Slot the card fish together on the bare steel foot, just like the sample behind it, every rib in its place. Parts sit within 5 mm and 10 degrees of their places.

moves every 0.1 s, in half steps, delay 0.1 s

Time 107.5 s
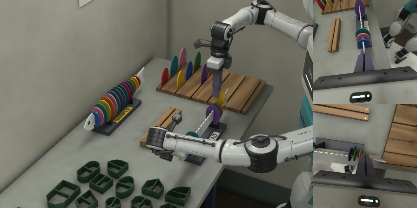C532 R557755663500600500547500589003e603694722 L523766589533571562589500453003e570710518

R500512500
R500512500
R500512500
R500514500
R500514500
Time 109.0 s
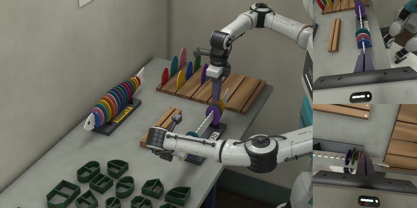C532 R557764663500600500547500589003e603698723 L523766589533571562589500454003e570710518

R500510500
hold
hold
R500500500
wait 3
R500500500500500500510
hold
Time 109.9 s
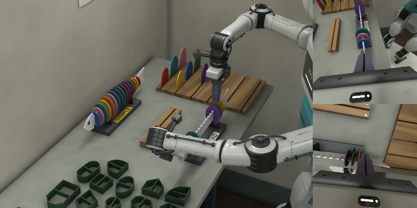C532 R557765663500600500547500589003e603698723 L523766589533571562589500453003e570710518

hold
hold
R500496500
R500486500
R500468500
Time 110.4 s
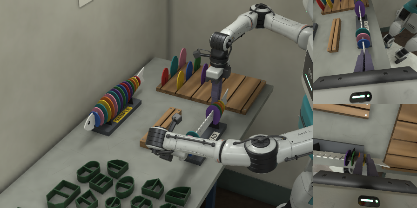C532 R557763663500600500547500589013e603698723 L523766589533571562589500453003e570710518

R500440503
R503428514500506500507
R510442544500520500500
R516466571500536500500
R519492585500552500500
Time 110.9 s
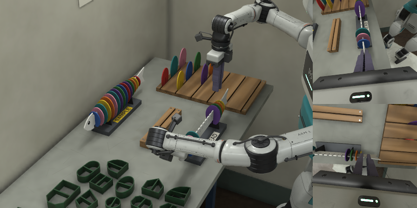C532 R559749672499600500560500580014e610693727 L523766589533571562589500453003e570710518

R519510591501564499500
R519520594501568499500
R519524594500568500500
R520526592500566500500
R520524589500566500500
